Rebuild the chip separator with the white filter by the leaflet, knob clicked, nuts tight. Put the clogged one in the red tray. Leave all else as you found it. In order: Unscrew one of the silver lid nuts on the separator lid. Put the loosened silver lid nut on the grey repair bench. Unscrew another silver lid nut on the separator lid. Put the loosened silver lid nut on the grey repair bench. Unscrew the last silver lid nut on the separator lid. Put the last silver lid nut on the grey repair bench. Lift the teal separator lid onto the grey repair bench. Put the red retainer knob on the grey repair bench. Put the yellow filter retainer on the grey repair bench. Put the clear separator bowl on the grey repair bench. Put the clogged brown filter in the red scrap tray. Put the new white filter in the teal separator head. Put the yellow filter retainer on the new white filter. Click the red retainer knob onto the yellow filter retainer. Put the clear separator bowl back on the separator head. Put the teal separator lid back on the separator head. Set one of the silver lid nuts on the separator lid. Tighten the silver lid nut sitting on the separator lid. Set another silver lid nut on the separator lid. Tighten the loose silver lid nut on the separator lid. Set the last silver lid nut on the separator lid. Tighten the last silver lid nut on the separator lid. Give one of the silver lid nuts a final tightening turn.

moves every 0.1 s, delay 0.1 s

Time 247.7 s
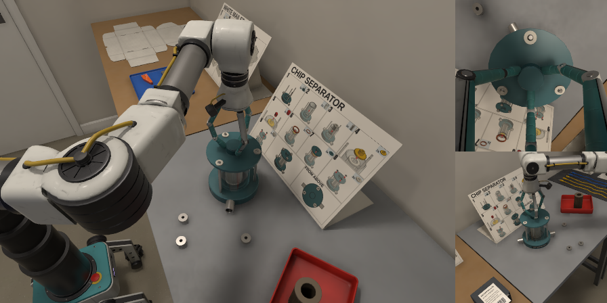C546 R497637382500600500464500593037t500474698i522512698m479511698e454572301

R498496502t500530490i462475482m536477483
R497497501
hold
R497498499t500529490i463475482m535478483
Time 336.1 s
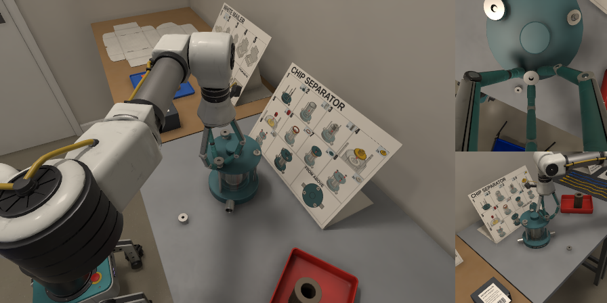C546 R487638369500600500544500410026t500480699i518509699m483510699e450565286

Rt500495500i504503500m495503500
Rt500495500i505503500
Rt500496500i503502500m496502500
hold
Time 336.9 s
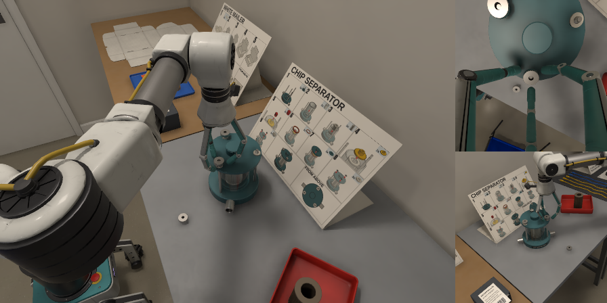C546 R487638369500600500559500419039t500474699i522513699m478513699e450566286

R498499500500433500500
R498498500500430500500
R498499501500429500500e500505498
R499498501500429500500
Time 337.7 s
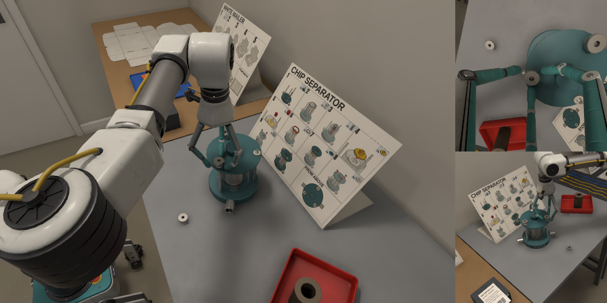C546 R487638369500600500584500554039t500474699i522513699m478513699e450568285

R499498500500432500500e501504500
R498499500500450500500
R498499501500471500500
hold
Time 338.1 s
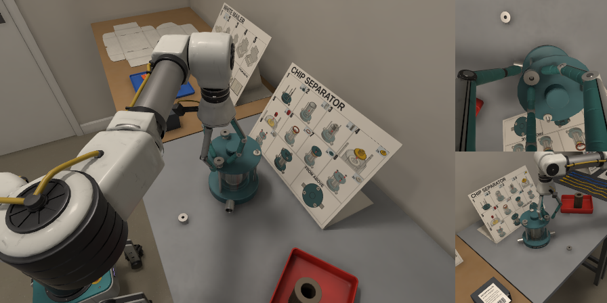C546 R487638369500600500539500592039t500474699i522513699m478513699e450569285

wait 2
R499499500
hold
Rt500502500i499499500m502499500
Rt500504500i497498500m504498500
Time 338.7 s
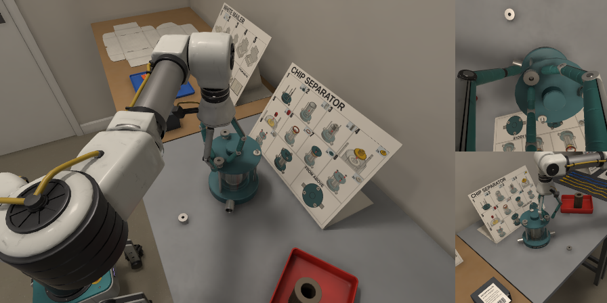C546 R487638369500600500536500593038t500474699i522513699m478513699e450569285

Rt500504500
Rt500504500i497498500m504498500
Rt500504500i497498500m504497500
Rt500504500i497498500
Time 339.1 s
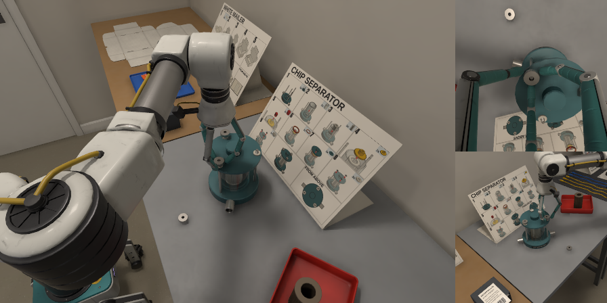C546 R487638369500600500536500593028t500480699i518511699m483510699e450569285

Rt500499500i501500500m500499500
Rt500504499i495497499m506496498
Rt500509497i489493496m512493495
Rm512493496
R498498501500502500500t500509497i487493495m513492495
R498498501500511500500t500511496i485492494m516491494
R498498501500521500500
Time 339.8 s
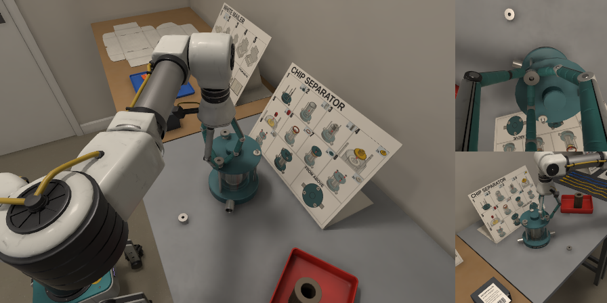C546 R487638369500600500539500592022t500483698i516509698m485509699e450569285

R498498501500530500500t500510497i485492495
R498498501500532500500m514490494
R498498501500525500500t500512496i481493493m515487493e500498500
Rt500510497i483496495m512486495
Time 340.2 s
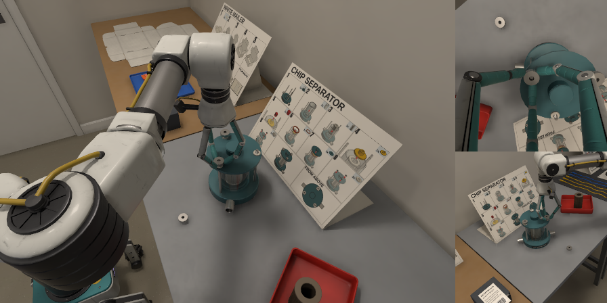C546 R487638369500600500565500576022t500483698i517506698m487512699e450569285

Rt500512496i480497494m514484493
Rt500514495i478496493m516482492
Rt500516494i476494491m519480490
hold
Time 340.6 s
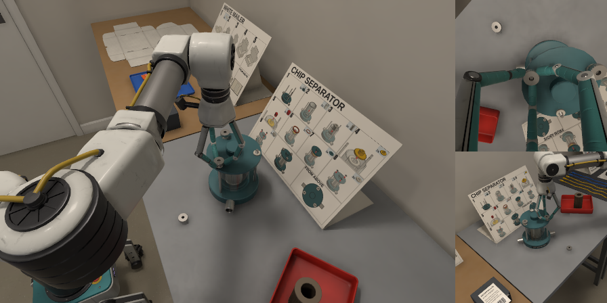C546 R487638369500600500569500573023t500482698i517507698m486512699e450569285

Rt500512496i482495494m515486493
Rt500504499i494499498m505495498
Rt500499500i501500500m499500500
Rt500499500i501501500m499501500
Rt500498500i501501500m498501500
Rt500498500i501502500m498501500
Rt500497500i502502500m498501500
Rt500498500m497501500
R498497500t500498500i502502500m497500500
R498489500t500498501i501502501m497499500
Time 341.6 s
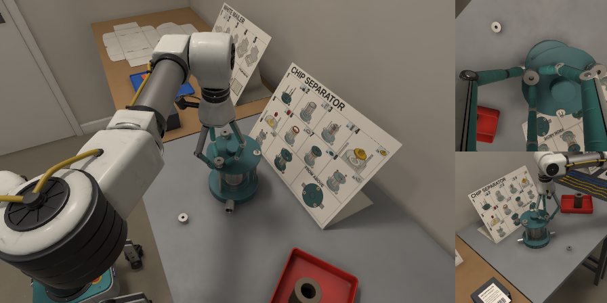C546 R487637369500600500569500572032t500478698i521510699m481514699e450569285

R497479500500498500500t500498501i501502501m497499500
R490469495500488499500t500498501
R481465489500475500500i500501500
R466472478500463500500
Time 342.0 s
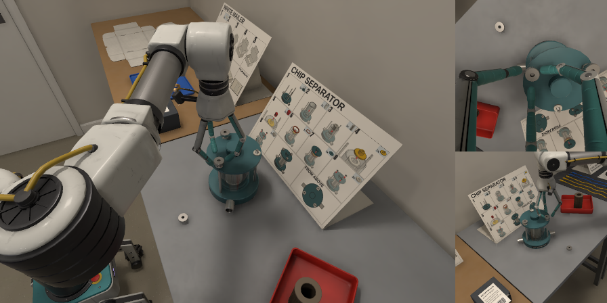C546 R485630368500600500561500579036t500475699i521512699m479513699e449566284

R454484468499454500500e485498460
R447501463499450500500e481506451
R447516462499448500500e480511452
R454534468499447501500
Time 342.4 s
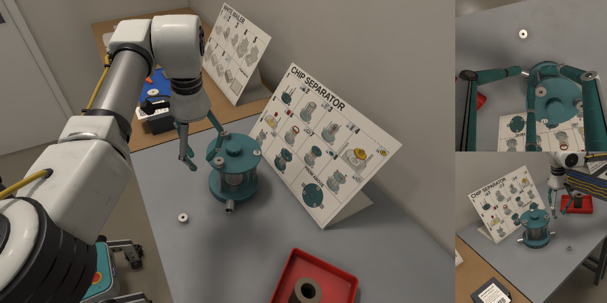C546 R469629356501600500507500600036t500475699i521512699m478513699e444566270

R464549476499447501500
R475561485499447501500
R484567492500447501500
R491569496500447500500e496528491
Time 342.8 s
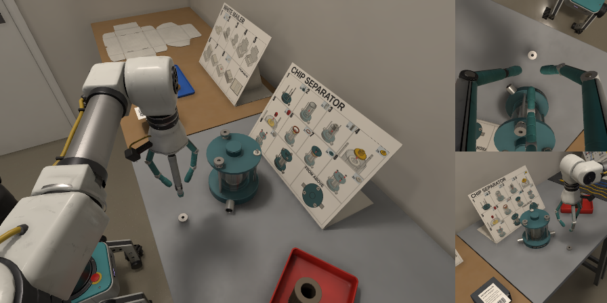C546 R462645351500600500458500591036t500475699i521512699m478513699e441575263

R495568499500446500500
R497559500500446500500
R498548500500449500500
R498531500500463500500
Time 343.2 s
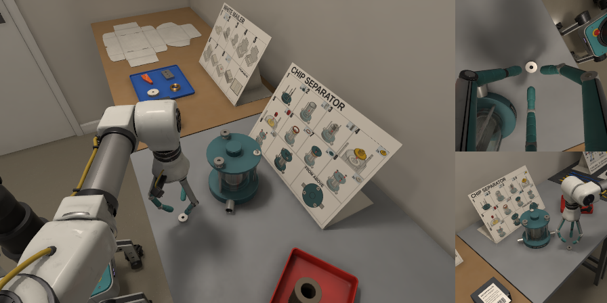C546 R461665351500600499416500554036t500475699i521512699m478513699e441582262

hold
R499505501501491499500
hold
hold
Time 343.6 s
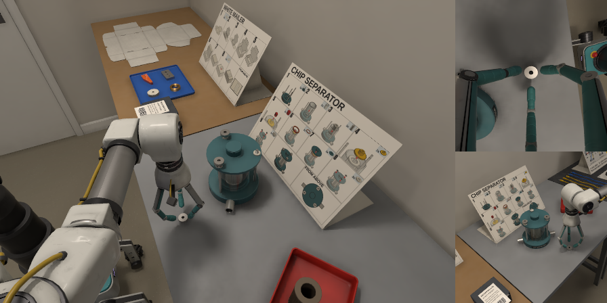C546 R461669351500600500407500537036t500475699i521512699m478513699e441584262

hold
R499507500
R499515501
R498520500
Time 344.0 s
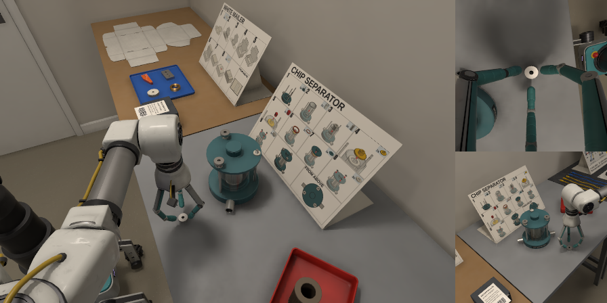C546 R461672351500600500407500537036t500475699i521512699m478513699e441585262

R498518501
R498512501
R499505501
hold
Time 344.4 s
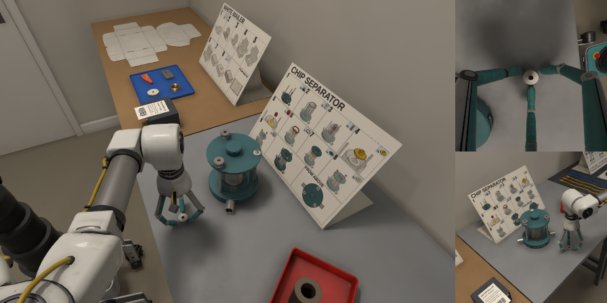C546 R461676351500600500407500537036t500475699i521512699m478513699e441587263

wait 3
Rt500503500i498499500m501499500
Rt500505500i496498500m503498500
hold
Rt500503500i496498500m503498500
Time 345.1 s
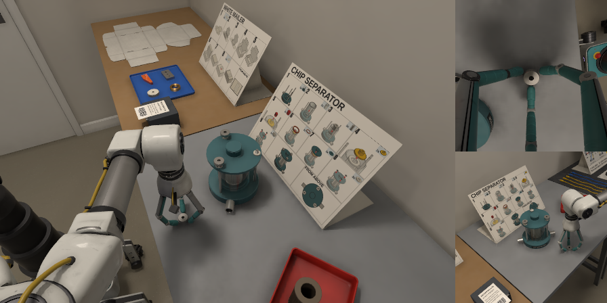C546 R461676351500600500407500537029t500480699i518511699m481511699e441587263

Rt500501500i500499500m499500500
Rt500510497i488493496m512493497
Rt500522492i474485489m526485490
Ri474485489m526485489
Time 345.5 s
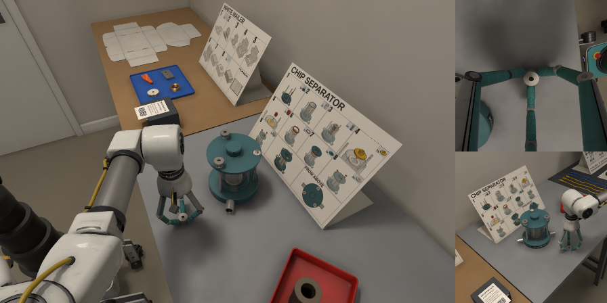C546 R461676351500600500407500537022t500484698i515509699m484509699e441587263

Rt500517494i477487490m522487491
R498493501t500514495i479488491m521488491
R498487501t500514496i479488492m520489492
R499479501t500513496i480489492e499490498
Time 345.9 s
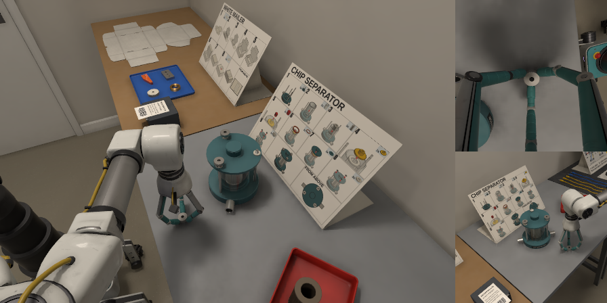C546 R461675351500600500407500537022t500484698i515508699m484509699e441587263

R499476500t500514496e499487498
R499480500e499489498
R498488500
hold
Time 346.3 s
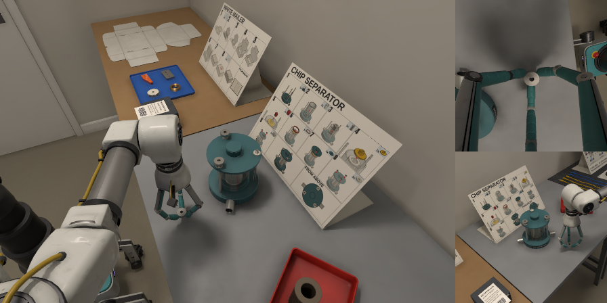C546 R461669351500600500407500537022t500484698i515508699m484509699e441584262

Rt500513496m519489493
hold
Ri481490493m518489493
R499496501499499500500
R501481502499492500500
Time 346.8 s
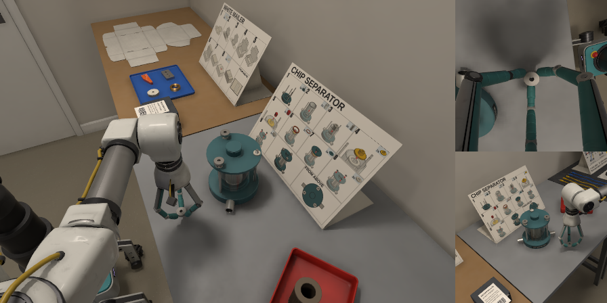C546 R461669351500600500407500537022t500484698i515509699m484509699e441583262

R504463504500484500500i480490492m519489492
R507444506500478500500
R511433507500475500500
R516428510500474500500
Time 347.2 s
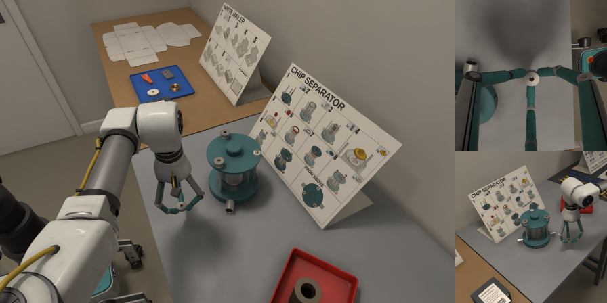C546 R463658352500600500402500521022t500484698i515509699m483509699e442578263

R521428513500474500500i480489492m521489492e507471516
R529432518499474500500e510472524
R536440522499474500500e512474530
R547457528499474500500
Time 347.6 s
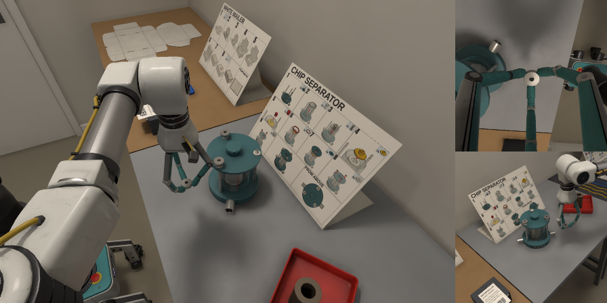C546 R470636356500600500400500493022t500484698i515509699m484509699e445569270

R556473533500474500500
R562487536500474500500
R564493538500474500500e516498557
R564496538500474499500e514498561
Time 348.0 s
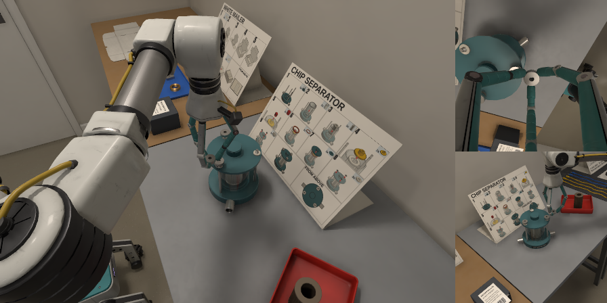C546 R488628366499600500406499466022t500484698i515509699m484509699e450567286

R562497536500474499500
R555497532500474498500
R545498526500476498500
R528499517500482498500
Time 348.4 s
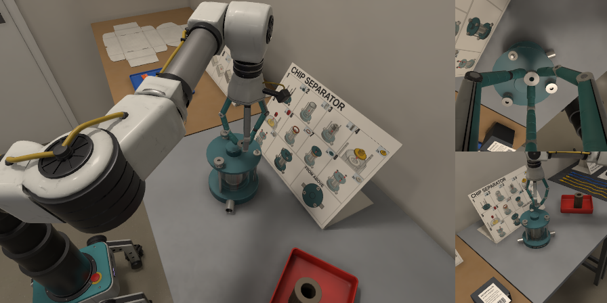C546 R507627377498600500419498441022t500484698i515509699m484509699e453567306

R514499508
hold
hold
hold
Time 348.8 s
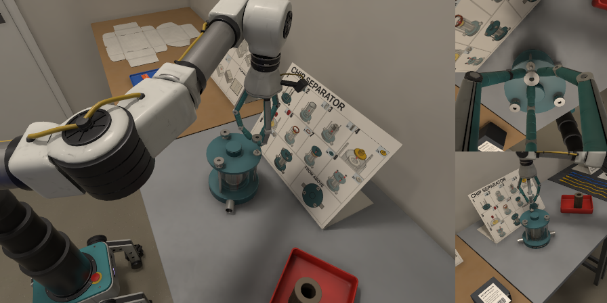C546 R513627380500600499427499431022t500484698i515509699m484509699e454567310

hold
R500508501500495499500
R501516501500490500500
R501521501500487500500
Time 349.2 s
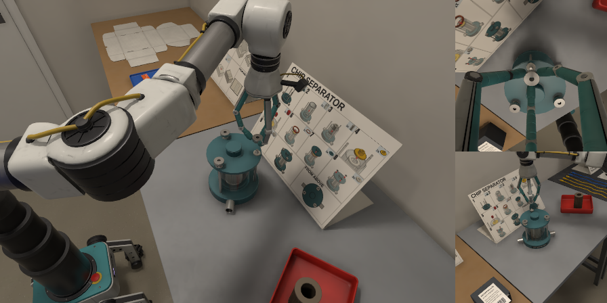C546 R513628380500600500429500430022t500484698i515509699m484509699e454568310

R500520501500488500500
R498516501501491500500
R498511500e501505499
R498507500e500502499
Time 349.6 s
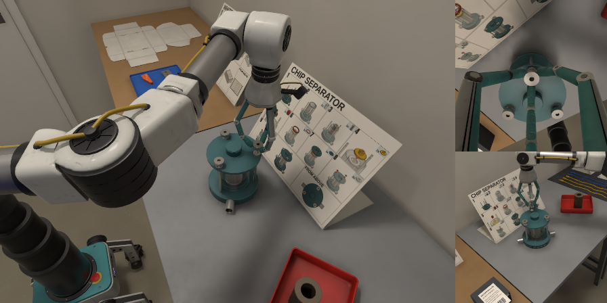C546 R514635380500600500438500421022t500484698i515509699m484509699e454571310

R498506501
Rt500512496i479490492m520489492
hold
hold
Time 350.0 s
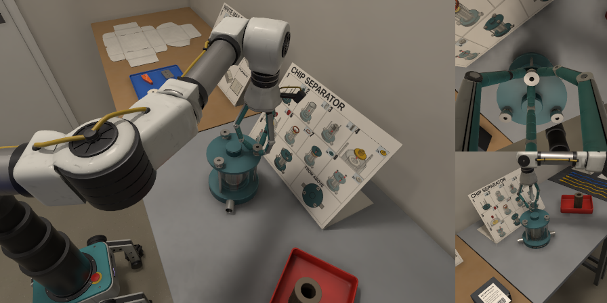C546 R513636380500600500439500421022t500484698i515509699m484510698e454571309

Rt500513496i478490491m521489491
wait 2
R499499500500525499500t500514496i477489491m523488491
R499499500500550500500
R499499499500570500500t500515495i476488490m523487490e500498500
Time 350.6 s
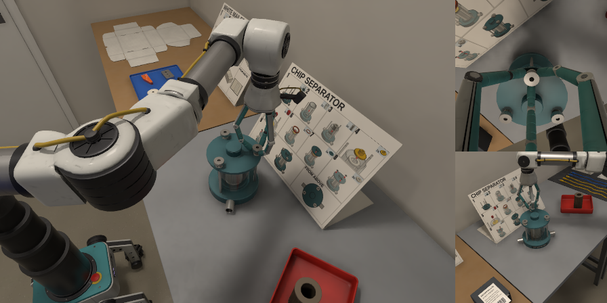C546 R514636380500600500430500428022t500484698i515509698m484510698e454571309

R499500499500578500500t500514496i477489491m522487491
R499499499500581500500t500513496i478490492
R498499499500583500500m521488492
R498500500500583500500t500512496i479491492m520488492e500498501
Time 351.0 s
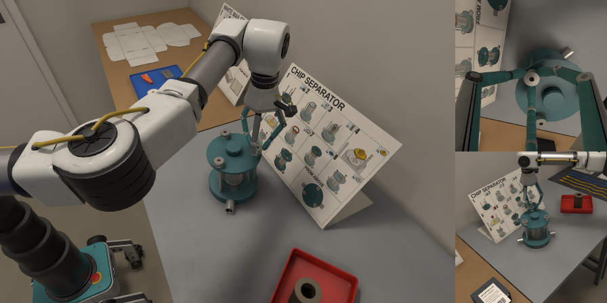C546 R514636380500600500400500502022t500484698i515509699m484510698e454571309

R498500500500583500500
R498499500500583500500t500511497i480491493m519489493
R498500500500583500500e500498501
R498500500500583500500
